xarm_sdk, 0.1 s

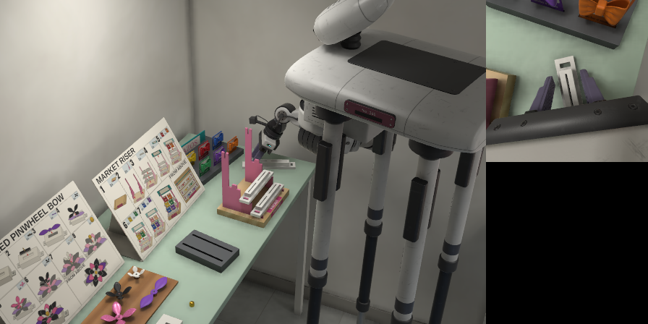R 651 -203 815, 39 31 -87, 62 -78 0, 44. Base. Camera -627 1397 2113, 54 -65 -54, -77 -64 0
arm.set_servo_cartesian([650.7, -202.9, 815.4, -179.9, -29.9, 38.6])
arm.set_gripper_position(343)
base.move(0.0, 0.0, 0.0)

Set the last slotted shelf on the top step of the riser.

arm.set_servo_cartesian([653.1, -200.7, 809.2, -180.0, -29.9, 38.6])
